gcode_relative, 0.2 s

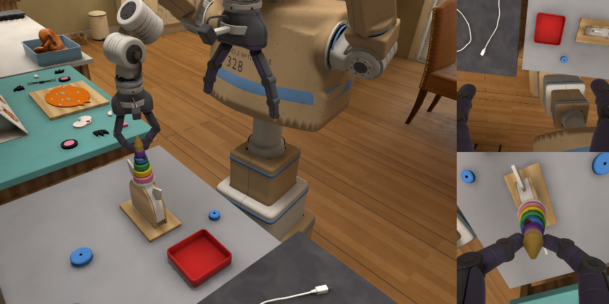R 440 -92 242, 0 -1 -100, 85 -53 0, 16, tips 0 -16 145, 0 16 146. L 412 198 447, 0 0 -100, 0 -100 0, 126, tips 0 75 146, 0 -74 147. Base. Camera 858 548 704, -64 -54 -55, -65 76 1

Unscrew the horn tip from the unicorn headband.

T1 G91 G1 X0.0 Y0.3 Z-0.1 A0.3 B0.3 C-0.4 S16.9
T1 M100 (thumb) 0.0 -13.2 4.6
T1 M100 (index) 0.0 18.7 7.1
